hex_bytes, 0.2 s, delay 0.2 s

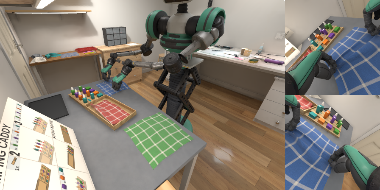R -319 495 1076, 3 100 -4, -74 -1 -68, 0, tips 17 49 121, 23 54 126, 7 48 122, -10 43 56, -22 42 51. L -202 494 911, -4 100 3, 89 2 45, 0, tips 16 -43 122, 25 -53 125, 8 -54 124, -10 -43 56, -22 -42 51. Base. Camera 512, -1 52 85, 100 2 0

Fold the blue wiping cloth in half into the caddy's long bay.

8057FC7C1800800800FFF8008008008008008007FF7F38058008008008008008008038027B6800800800FFF800800800800800800800800800800800800800800800800800800
